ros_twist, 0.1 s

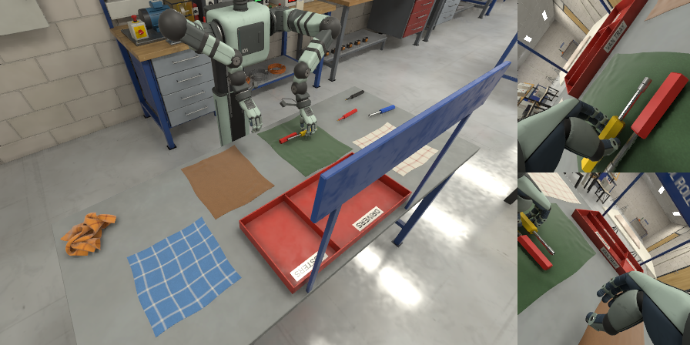R 441 -209 121, 0 -1 -100, 100 -2 0, 28, tips 13 19 104, 18 60 105, 3 60 105, -11 60 102. L 513 25 25, 0 -1 -100, -99 11 0, 18, tips 13 -22 104, 18 -52 106, 4 -53 105, -10 -52 102. Base. Camera 1177 -713 770, -57 40 -72, 59 81 -1

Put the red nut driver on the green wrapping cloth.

right_twist: {linear: {x: 0.000, y: 0.000, z: 0.000}, angular: {x: 0.00, y: 0.00, z: 0.00}}
right_gripper: {position: 0.028}
right_thumb: {thumb_x: 0.000, thumb_y: 0.000, thumb_z: 0.000}
right_index: {index_x: 0.000, index_y: 0.000, index_z: 0.000}
right_middle: {middle_x: 0.000, middle_y: 0.000, middle_z: 0.000}
right_ring: {ring_x: 0.000, ring_y: 0.000, ring_z: 0.000}
left_twist: {linear: {x: 0.002, y: 0.001, z: -0.019}, angular: {x: 0.00, y: 0.00, z: 0.00}}
left_gripper: {position: 0.003}
left_thumb: {thumb_x: 0.000, thumb_y: 0.000, thumb_z: 0.000}
left_index: {index_x: 0.000, index_y: 0.000, index_z: 0.000}
left_middle: {middle_x: 0.000, middle_y: 0.000, middle_z: 0.000}
left_ring: {ring_x: 0.000, ring_y: 0.000, ring_z: 0.000}
cmd_vel: {linear: {x: 0.000, y: 0.000}, angular: {z: 0.00}}
